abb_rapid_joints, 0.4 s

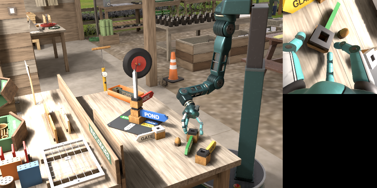R joints -48 2 89 59 -91 30, 215 403 44, 0 74 -67, 100 1 0, 65, tips 0 -79 152, 19 11 152, -19 11 152. Torso joints 636. Base. Camera -89 1878 892, 34 -86 -38, -94 -35 -5
MoveAbsJ [-48.3,2.2,88.6,59.0,-91.0,30.3], vmax, fine, tool0;
g_MoveTo 65.0;
Set_thumb [0.0,-79.4,152.4];
Set_index [18.6,10.7,152.0];
Set_middle [-18.7,10.8,152.2];
Set_torso [635.7];
Set_base [0.0,0.0,0.0];

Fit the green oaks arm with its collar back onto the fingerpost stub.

MoveAbsJ [-50.3,3.5,83.2,59.0,-87.2,27.9], vmax, fine, tool0;
g_MoveTo 65.1;
Set_index [18.2,10.6,152.2];
Set_middle [-18.4,10.7,152.2];
Set_base [0.1,0.0,0.0];
